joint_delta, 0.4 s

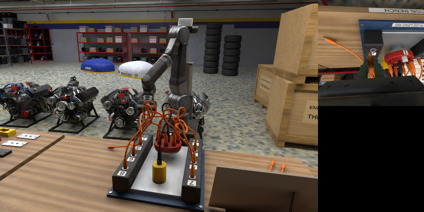R joints 38 10 119 64 34 -96, 384 -146 152, 70 9 -71, -14 99 -1, 14. Torso joints 408. Base. Camera 1448 170 577, -93 -21 -29, -22 98 1

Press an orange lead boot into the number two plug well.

R478570491649478358486
